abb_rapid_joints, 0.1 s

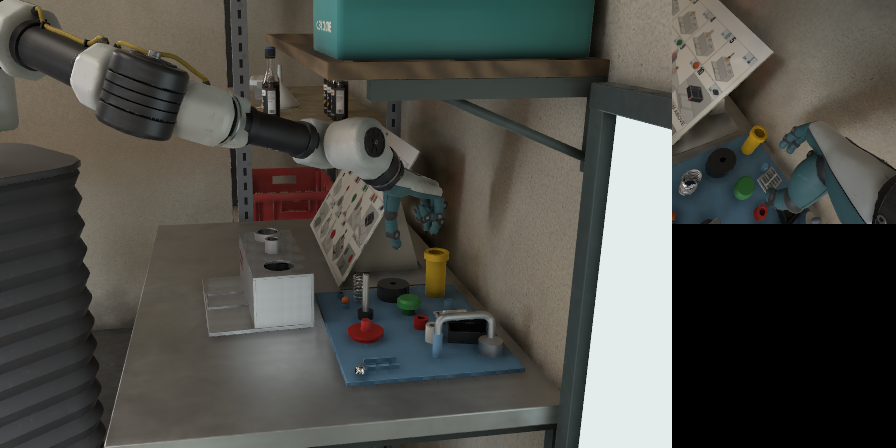R joints -16 79 86 69 -24 19, 451 -628 159, 21 1 -98, 95 -23 20, 60, tips 15 9 124, 24 84 126, 6 84 125, -10 40 66, -21 39 60. Torso joints 394. Base. Camera -487 -1278 517, 72 63 -29, 66 -75 0
MoveAbsJ [-16.3,79.1,86.3,68.8,-24.1,18.9], vmax, fine, tool0;
g_MoveTo 60.0;
Set_thumb [15.2,9.4,124.3];
Set_index [23.6,84.5,125.6];
Set_middle [6.5,84.4,125.2];
Set_ring [-9.9,40.1,66.1];
Set_little [-21.0,38.8,59.6];
Set_torso [393.6];
Set_base [0.0,0.0,0.0];

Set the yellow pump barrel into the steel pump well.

MoveAbsJ [-7.7,70.4,86.0,58.6,-33.2,21.1], vmax, fine, tool0;
Set_thumb [15.3,9.2,124.3];
Set_index [23.6,84.7,125.7];
Set_middle [6.8,84.4,125.2];
Set_ring [-9.9,40.1,66.5];
Set_little [-20.7,38.8,59.6];
Set_base [0.1,0.0,0.0];
